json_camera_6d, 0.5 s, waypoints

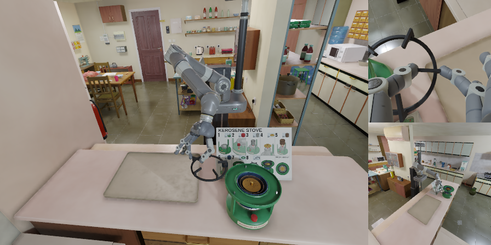R 58 163 854, -26 97 -2, -83 -21 52, 35, tips 0 -32 175, 30 95 176, 0 27 177, -30 95 176. Base. Camera 1761, -7 -86 -51
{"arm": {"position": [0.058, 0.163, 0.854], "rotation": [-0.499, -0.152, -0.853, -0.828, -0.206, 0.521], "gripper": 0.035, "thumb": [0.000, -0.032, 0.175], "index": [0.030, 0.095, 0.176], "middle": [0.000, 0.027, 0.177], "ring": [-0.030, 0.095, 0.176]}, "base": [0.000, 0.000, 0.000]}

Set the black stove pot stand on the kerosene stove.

{"arm": {"position": [0.211, 0.150, 0.787], "rotation": [-0.544, -0.172, -0.822, -0.794, -0.213, 0.570], "gripper": 0.020, "thumb": [0.000, -0.005, 0.166], "index": [0.030, 0.094, 0.176], "middle": [0.000, -0.012, 0.160], "ring": [-0.030, 0.094, 0.177]}, "base": [0.000, 0.000, 0.000]}
